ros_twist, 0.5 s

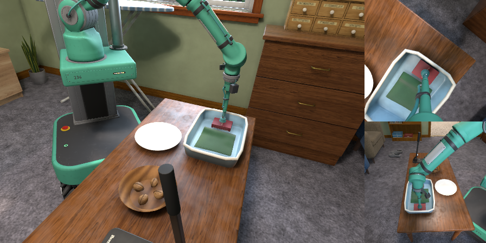R 434 526 473, 0 0 -100, 0 100 0, 40. Camera 1123 -33 1022, -75 38 -55, 42 91 5

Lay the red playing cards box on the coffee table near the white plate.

twist: {linear: {x: 0.001, y: -0.001, z: -0.023}, angular: {x: 0.00, y: 0.00, z: 0.00}}
gripper: {position: 0.040}
